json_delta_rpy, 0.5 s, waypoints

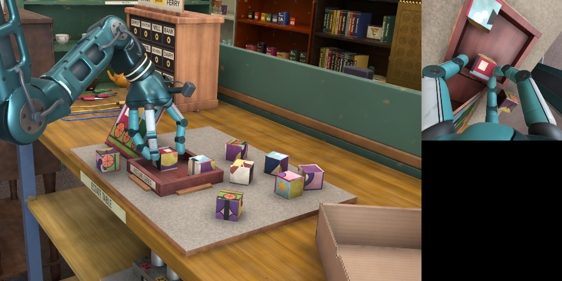R 359 223 53, 9 -22 -97, -93 -36 0, 40, tips 0 -57 154, 12 7 153, -12 7 153. Base. Camera 241 -718 406, 23 92 -33, 97 -22 4

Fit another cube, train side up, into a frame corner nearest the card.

{"arm": {"position": {"x": -0.7, "y": -0.3, "z": 15.9}, "rotation": {"roll": 0.5, "pitch": -0.9, "yaw": -2.0}, "grip": 0.26, "thumb": {"thumb_x": 0.0, "thumb_y": 2.7, "thumb_z": -1.3}, "index": {"index_x": 1.1, "index_y": 0.1, "index_z": 0.0}, "middle": {"middle_x": 0.4, "middle_y": 0.3, "middle_z": 0.0}}}
